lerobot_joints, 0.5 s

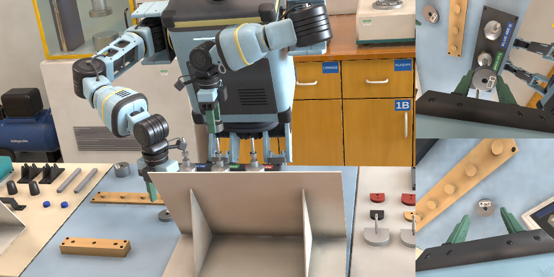R joints 107 21 -104 79 -91 74 -98, 547 -105 56, 0 1 -100, 40 92 0, 68. L joints 127 13 -103 119 -81 75 14, 330 -1 182, 0 0 -100, -100 -2 0, 49. Torso joints 449. Base. Camera 1884 471 862, -87 -28 -41, -25 96 -12
{"right_j1.pos": 106.6, "right_j2.pos": 20.7, "right_j3.pos": -103.8, "right_j4.pos": 78.8, "right_j5.pos": -91.2, "right_j6.pos": 73.7, "right_j7.pos": -97.8, "right_grip.pos": 62, "left_j1.pos": 127.1, "left_j2.pos": 12.5, "left_j3.pos": -103.1, "left_j4.pos": 118.8, "left_j5.pos": -80.6, "left_j6.pos": 74.6, "left_j7.pos": 14.3, "left_grip.pos": 45, "t1.pos": 448.7, "forward.pos": 0.0, "left.pos": 0.0, "turn_left.pos": 0.0}

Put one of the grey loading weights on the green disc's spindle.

{"right_j1.pos": 106.6, "right_j2.pos": 20.7, "right_j3.pos": -103.9, "right_j4.pos": 78.9, "right_j5.pos": -91.3, "right_j6.pos": 73.7, "right_j7.pos": -97.6, "right_grip.pos": 62, "left_j1.pos": 126.3, "left_j2.pos": 12.3, "left_j3.pos": -103.9, "left_j4.pos": 119.0, "left_j5.pos": -82.1, "left_j6.pos": 73.8, "left_j7.pos": 15.1, "left_grip.pos": 36, "t1.pos": 448.8, "forward.pos": 0.2, "left.pos": -0.1, "turn_left.pos": 0.0}
